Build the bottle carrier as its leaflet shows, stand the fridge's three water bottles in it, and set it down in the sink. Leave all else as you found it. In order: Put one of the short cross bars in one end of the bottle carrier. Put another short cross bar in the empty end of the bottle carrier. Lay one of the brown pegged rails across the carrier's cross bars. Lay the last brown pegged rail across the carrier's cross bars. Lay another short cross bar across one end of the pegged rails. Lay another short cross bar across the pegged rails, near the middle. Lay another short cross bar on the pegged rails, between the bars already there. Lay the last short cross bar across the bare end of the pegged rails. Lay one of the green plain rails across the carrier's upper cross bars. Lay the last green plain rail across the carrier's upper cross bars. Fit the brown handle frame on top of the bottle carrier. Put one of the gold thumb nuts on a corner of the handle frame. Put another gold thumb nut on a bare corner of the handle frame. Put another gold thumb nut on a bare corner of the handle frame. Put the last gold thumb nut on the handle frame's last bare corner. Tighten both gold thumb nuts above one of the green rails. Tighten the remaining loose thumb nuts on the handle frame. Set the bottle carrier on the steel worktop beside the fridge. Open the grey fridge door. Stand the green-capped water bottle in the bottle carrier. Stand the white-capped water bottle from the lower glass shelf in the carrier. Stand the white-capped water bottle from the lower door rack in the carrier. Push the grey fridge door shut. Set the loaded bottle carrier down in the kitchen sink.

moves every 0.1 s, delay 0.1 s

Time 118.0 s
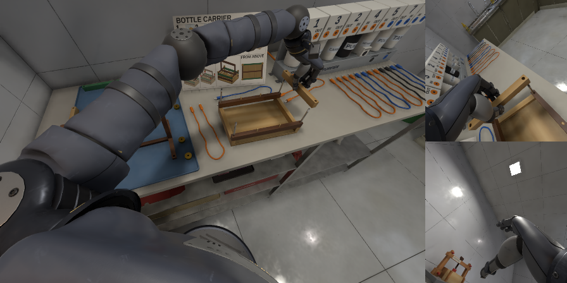C555 R536435317523502597495400503096t515488623i521606624m504606625r487607622l472604602e599491251 L580592374499600500401499484013t516470625i521441626m504443625r488446622l473445610e487544334 E525555

hold
L501502500500502500500
L501504500500504500500
L501505500499505501500
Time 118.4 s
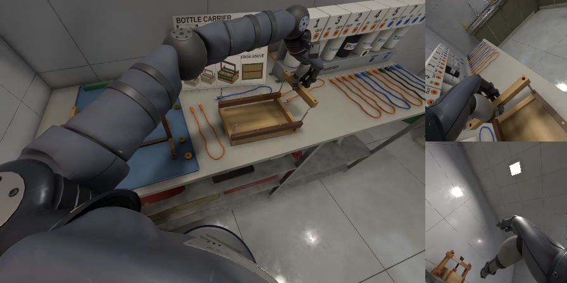C555 R536434317523502597495400503096t515488623i521606624m504606625r487607622l472604602e599491251 L580592374499600500401499485013t515470625i521441626m504443625r488446622l473445610e488545334 E525555

L500505500
L501504499500502500500
L500504500
L499505500
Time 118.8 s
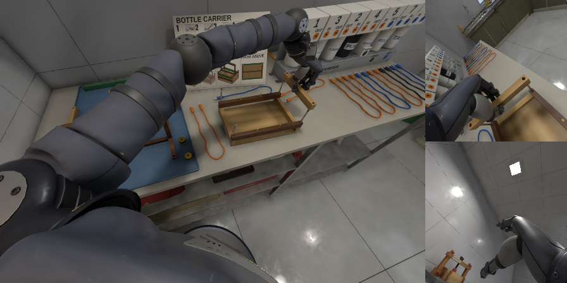C555 R536435317523502597495400503096t515488623i521606624m504606625r487607622l472604602e599491251 L580595374498600499400498490013t515470625i521441626m504443625r488446622l473445610e490547333 E525555

L500505500
L500503500
hold
hold
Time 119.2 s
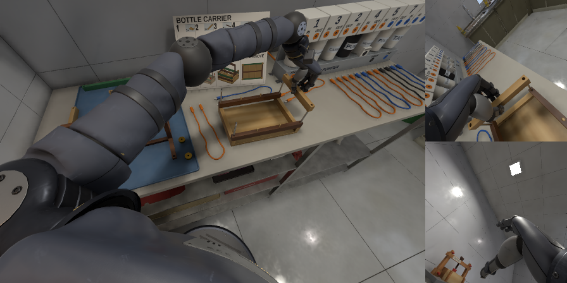C555 R536435317523502597495400503096t515488623i521606624m504606625r487607622l472604602e599491251 L581597374499600499400499491013t515470625i521441626m504443625r488446622l473445610e490548333 E525555

hold
L500506500
L500513500
Re500500499 L500523500e501509500
L500529500e500513499
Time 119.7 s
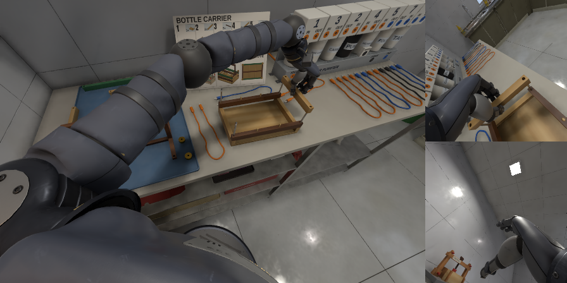C555 R536434317523502597495400503096t515488623i521606624m504606625r487607622l472604602e599491251 L581599374499600499400499491013t515470625i521441626m504443625r488446622l473445610e490549333 E525555

L500527500e502513499
L500519500
L499512500
L499508499
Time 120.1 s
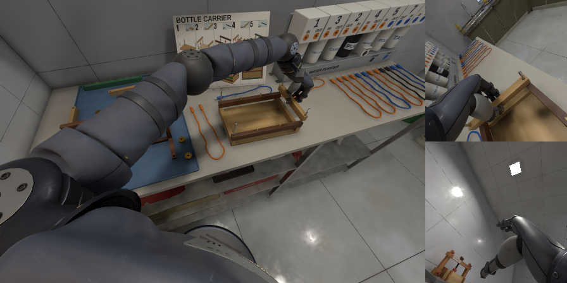C555 R536434317523502597495400503096t515488623i521606624m504606625r487607622l472604602e599491250 L581610374499600499400499491013t515470625i521441626m504443625r488446622l473445610e490554333 E525555

L500504500
hold
hold
hold
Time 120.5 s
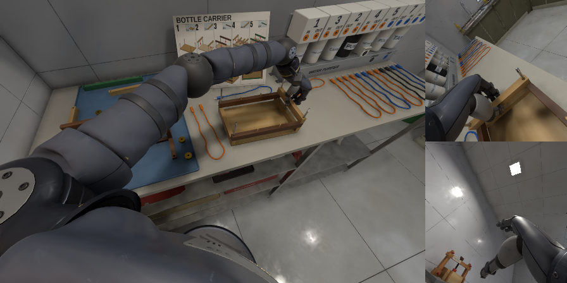C555 R536434317523502597495400503096t515488623i521606624m504606625r487607622l472604602e599491251 L580612374499600499400499491013t515470625i521441626m504443625r488446622l473445610e491555333 E525555

Lt499495498i500502499
Lt500498500i500501500m500501500r500501500
Lt500501500i500499500m500499500r500499500l500499500
Lt500502500i500498500m500498500r500498500l500497500
Lt500503500i500496500m500496500r500496500l500496500
Lt500504500i500495500m500495500r500495500l500495500
Lt500507500i500491500m500489500r500488499l499486500
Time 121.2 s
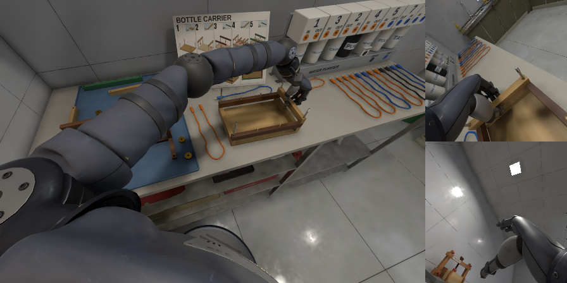C555 R536434317523502597495400503096t515488623i521606624m504606625r487607622l472604602e599491250 L580612374499600499400499491019t515473625i521438626m504440625r488443622l473442609e491555333 E525555

Lt500504500r500490499
Lr500491500l500490500
Lr500495500
hold
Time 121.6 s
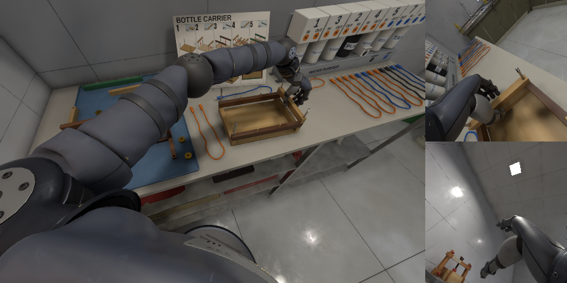C555 R536434317523502597495400503096t515488623i521606624m504606625r487607622l472604602e599491251 L580612374499600499400499491032t515477625i521430626m504430625r488431622l472428610e491555333 E525555

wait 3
L500498500
L500491500
L498481500
L488467499
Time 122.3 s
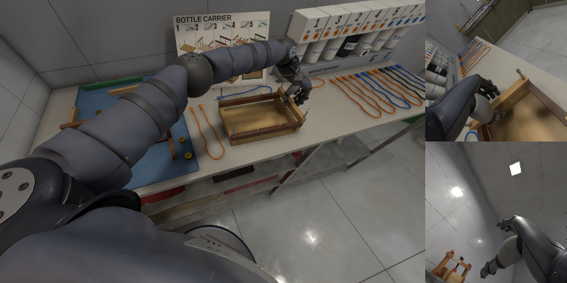C555 R536434317523502597495400503096t515488623i521606624m504606625r487607622l472604602e599491250 L580611374499600499400499491033t515477625i521430626m504430625r488429621l472427610e490555333 E525555

L475458498500499501500
L457466497e448473518
L444481497499499501500e437478516
L437490497499499502500
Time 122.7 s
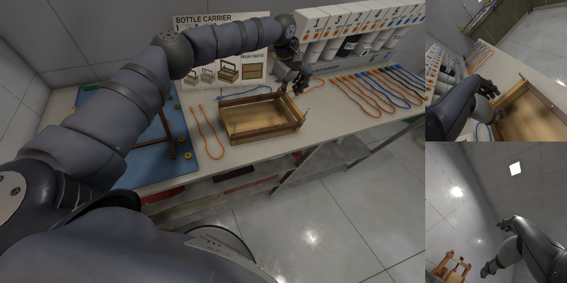C555 R536434317522502597495400503096t515488623i521606624m504606625r487607622l472604602e599491251 L571596374498600500401498490033t515477625i521430626m504430625r488429621l472427610e476545338 E525555

L437492496
L436493495499500502500
L436493495499499502500e440495496
L437492496499499502500e442495491
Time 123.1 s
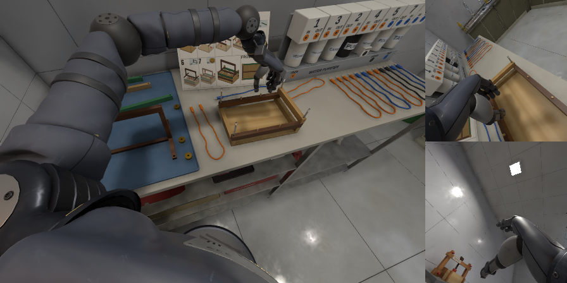C555 R536434317522502597495400503096t515488623i521606624m504606625r487607622l472604602e599491250 L544592372496600499401496489033t515477625i521430626m504430625r488429621l472427610e449541341 E525555

L437493496499499502500e444497487
L436493496e447498484
L436493496499500502500
L437493496499499502500
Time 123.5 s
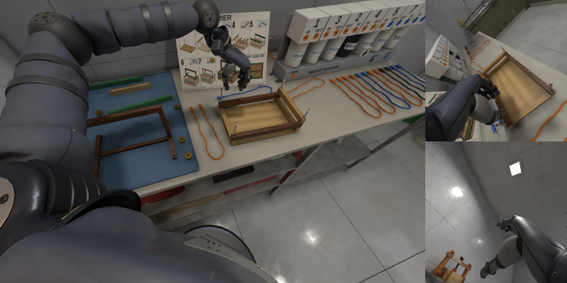C555 R536434317522502597495400503096t515488623i521606624m504606625r487607622l472604602e599491250 L517589370494600499401494487033t515477625i521430626m504430625r488429621l472427610e424539336 E525555

L437494496499499502500
L436495496499500503500
L436497496e460504470
L436500496499499502500
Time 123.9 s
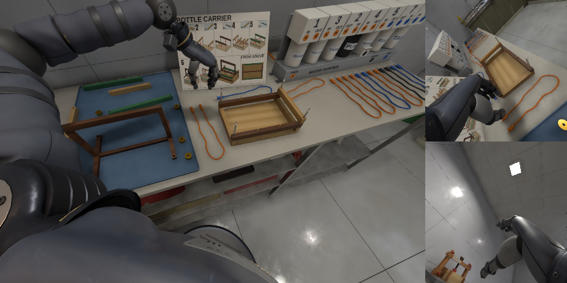C555 R536434317522502597495400503096t515488623i521606624m504606625r487607622l472604602e599491251 L490586368492600499401492486033t515477625i521430626m504430625r488429621l472427610e404542325 E525555

L436502496
L437505496499499502500
L437509496
L438512496500499502500
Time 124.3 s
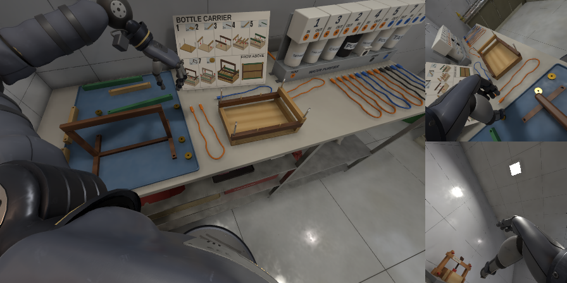C555 R536434317522502597495400503096t515488623i521606624m504606625r487607622l472604602e599491251 L463587366490599498402490485033t515477625i521430626m504430625r488429621l472427610e389545311 E525555

L439514496500499503500
L439515496
L439517496499499502500
L440517496
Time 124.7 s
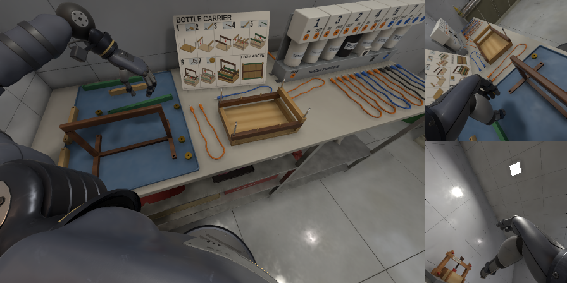C555 R536434317522502597495400503096t515488623i521606624m504606625r487607622l472604602e599491250 L437592364487599498402487484033t515477625i521430626m504430625r488429621l472427610e380550297 E525555

L440517496500499502500
L440517497500499502500
L439517496500499502500
L439517496500499502500e497505488
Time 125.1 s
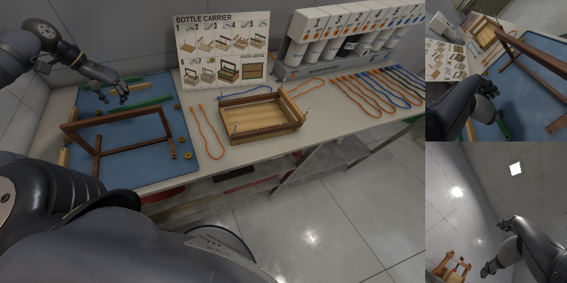C555 R536434317522502597495400503096t515488623i521606624m504606625r487607622l472604602e599491250 L411600362486599497403485482033t515477625i521430626m504430625r488429621l472427610e375552287 E525555

L439517496e498505493
L440517496500499502500e499502498
L441517496e501500503
L442517496500500502500
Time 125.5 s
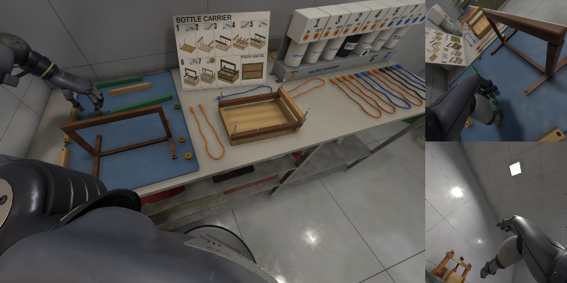C555 R536434317522502597495400503096t515488623i521606624m504606625r487607622l472604602e599491250 L385607360484599497403484481033t515477625i521430626m504430625r488429621l472427610e374554284 E525555

L446515497500500502500
L458512497
L473507498500499502500
L487503499
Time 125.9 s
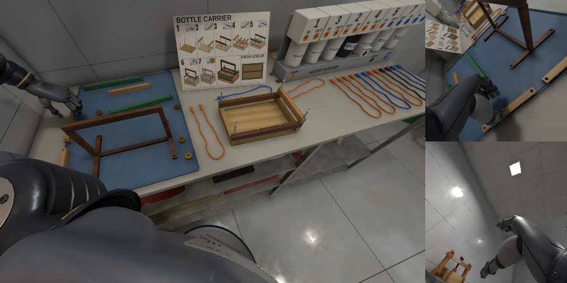C555 R536434317523502597495400503096t515488623i521606624m504606625r487607622l472604602e599491250 L362614359482598496404482481033t515477625i521430626m504430625r488429621l472427610e376553288 E525555

hold
hold
hold
hold
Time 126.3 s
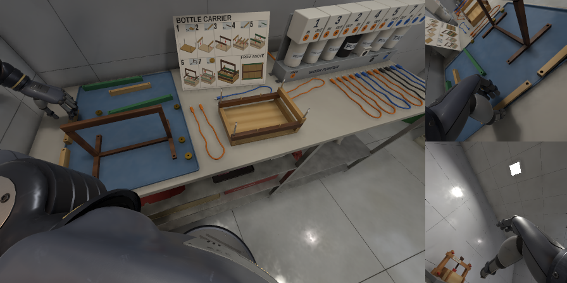C555 R536434317523502597495400503096t515488623i521606624m504606625r487607622l472604602e599491251 L359615358481598496404481480033t515477625i521430626m504430625r488429621l472427610e376553290 E525555

hold
hold
L501506500
L501513500500499500500
L501518500
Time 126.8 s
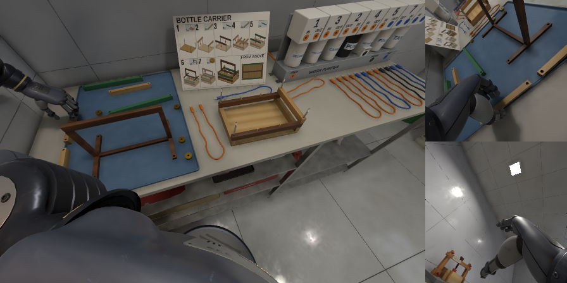C555 R536434317523502597495400503096t515488623i521606624m504606625r487607622l472604602e599491251 L359616359481598496404480480033t515477625i521430626m504430625r488429621l472427610e376553290 E525555

L501519500500499499500
L501518500
L501514500
L500508500
